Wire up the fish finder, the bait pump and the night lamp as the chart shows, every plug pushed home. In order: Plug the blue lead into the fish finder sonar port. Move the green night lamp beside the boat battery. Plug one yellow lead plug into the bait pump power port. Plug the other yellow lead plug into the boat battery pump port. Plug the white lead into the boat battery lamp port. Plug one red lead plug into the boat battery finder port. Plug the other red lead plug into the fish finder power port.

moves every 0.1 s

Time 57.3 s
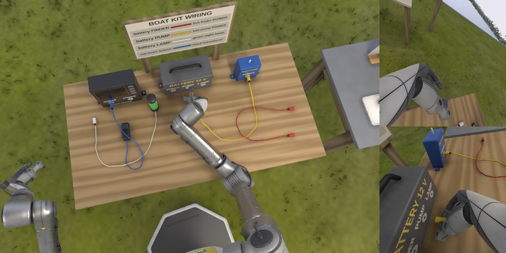C575 R500804365450569552585550516001t518538621i519561623m507549568r489547560e548786267 L356755282523550584586450507016t516472622i518427624m507453580r489457572e377779179

Rt503529486
Rt503524489i505477485r500500499
Rt502519492i504482489m500500498r500501498
R500499500t501513495i502487493
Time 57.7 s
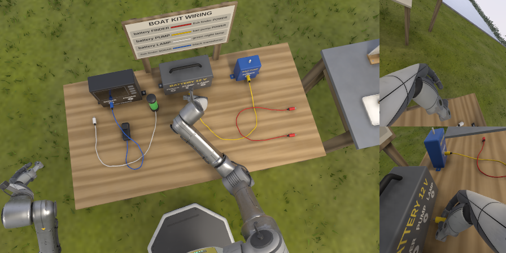C575 R500805366450569552585549516002t518538621i519562623m507549567r489547559e548786267 L356755282523550584586450507016t516472622i518427624m507453580r489457572e377779179

R500499502500501501500t501513496m500500499
R499499504t501513496m500500501r500500501
R499499504500501500500t501514495
R500498504500502500500t501514495
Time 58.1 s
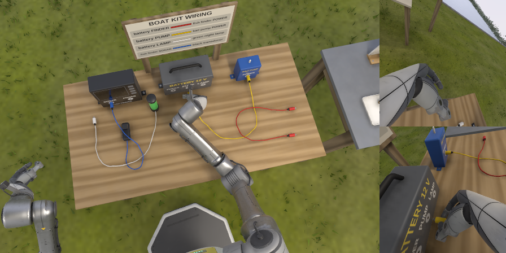C575 R499805368450569552585550515002t517537622i519562623m507549567r489547559e547785268 L356755282523550584586450507016t516472622i518427624m507453580r489457572e377779179

R500498504t501514495r500499501
R500499504t501514495
R500499504t501514495
R500499504t501514495
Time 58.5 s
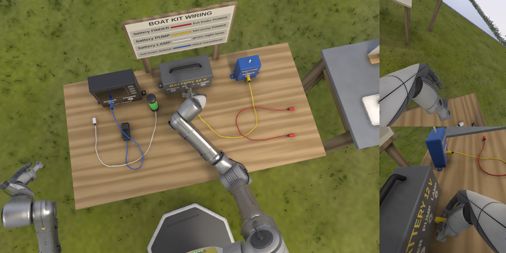C575 R498805370451569553586550514002t517537622i519562623m507549567r489547560e546784269 L356755282523550584586450507016t516472622i518427624m507453580r489457572e377779179

R500499505t501514495
R500499505t501514495
R501499504t501514495
R500499504t501515494i503486492m500500501
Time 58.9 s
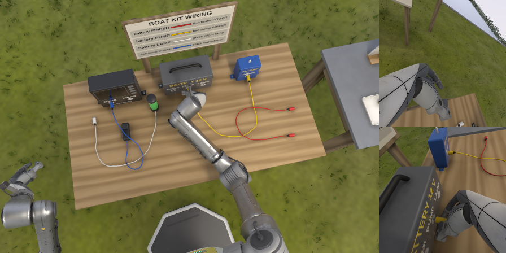C575 R498804372451569553586550514002t518537622i519562623m507549567r489546560e545783271 L356755282523550584586450507016t516472622i518427624m507453580r489457572e377779179

Rt502518493i504483491
R500500504t502521492i504480489
R500500504t503524490i505478487
Rt503526488i506476484
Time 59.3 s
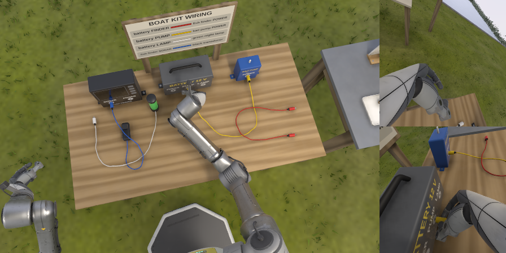C575 R498804373451569553586550514002t518538621i519562623m507549568r489546560e544783271 L356755282523550584586450507016t516472622i518427624m507453580r489457572e377779179

R500500504t503529486i506473482
R500500505t503529486
R500499505t503529487i506474483
R499499506t503529487
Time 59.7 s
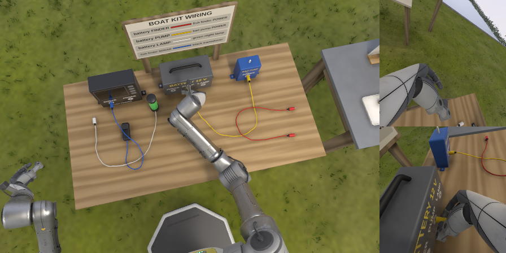C575 R498804373451569553586550514001t518538621i519561622m507549568r489546560e544782272 L356755282523550584586450507016t516472622i518427624m507453580r489457572e377779179

R499500508t503529487
R499500508t503529487
R500499507t503529487
R500499508t503529487
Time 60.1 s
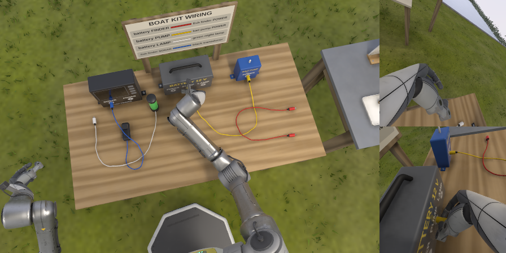C575 R497804374451569553586550514001t518538621i519561622m507549568r489546560e544782272 L356755282523550584586450507016t516472622i518427624m507453580r489457572e377779179

Rt503529487
Rt503529487
Rt503529487
Rt503529487
R500499505t501515495i503486493 L504503504500500501500
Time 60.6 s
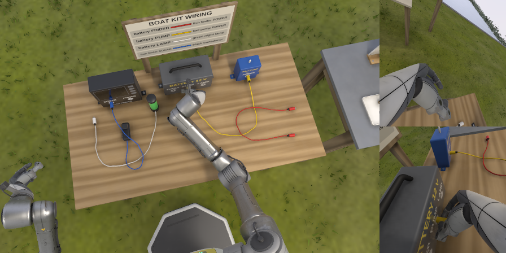C575 R497804374451569553586550514002t518538621i519561622m507549568r489546560e544782272 L356755282523550584586450507016t516472622i518427624m507453580r489457572e377779180

R501499500t500500501i500499500 L510508510499500504500
R501499498t500499500i499500500 L517515518498499506500
R501499499500500500500i499500500 L522521524497498508500
Rt500500499i500500499 L527525527497498510500
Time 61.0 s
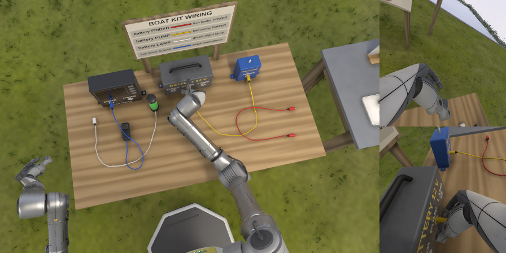C575 R498804374451569554586550514005t517535621i519563623m507549568r489546560e544782272 L361762289518554582590457509016t516472622i518427624m507453580r489457572e381782183

Rt500500499i500501499 L529528528498497512500e516510518
Rt499496500i499505500m500500501 L530529530499497512500e518510519
Rt499491500i499510500m500499505r500498505 L530529531500497512500e521510521
R504495496t499492501i499509501m500499506r500497507e505499501 L530530531499496512500e523509523
